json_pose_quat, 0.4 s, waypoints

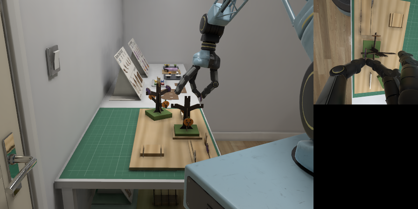R 792 -234 192, -9 20 -98, 46 88 14, 0, tips 0 -12 175, 30 98 175, 0 8 177, -30 97 176. Camera -169 453 538, 85 -42 -32, -45 -90 0
{"arm": {"position": [0.792, -0.234, 0.192], "rotation": [0.065, -0.231, -0.967, -0.086], "gripper": 0.000, "thumb": [0.000, -0.012, 0.175], "index": [0.030, 0.098, 0.175], "middle": [0.000, 0.008, 0.177], "ring": [-0.030, 0.097, 0.176]}}

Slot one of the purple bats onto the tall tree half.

{"arm": {"position": [0.792, -0.232, 0.187], "rotation": [0.068, -0.226, -0.969, -0.072], "thumb": [0.000, 0.007, 0.166], "middle": [0.000, -0.022, 0.160]}}
